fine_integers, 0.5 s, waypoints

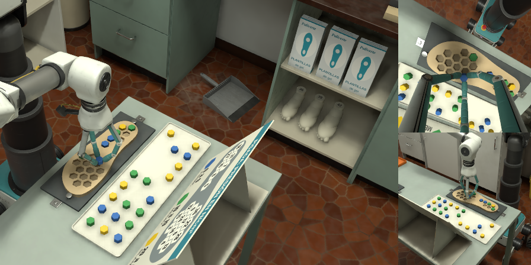R 377 -81 48, 1 0 -100, 5 100 0, 15, tips 0 -15 199, 10 6 199, -13 7 199. Camera 979 -755 1143, -29 61 -74, 86 51 9
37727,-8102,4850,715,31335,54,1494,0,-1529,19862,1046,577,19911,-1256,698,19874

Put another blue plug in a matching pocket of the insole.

36813,-8260,4396,103,31405,-53,10,0,-984,19712,230,94,19609,-465,275,19624
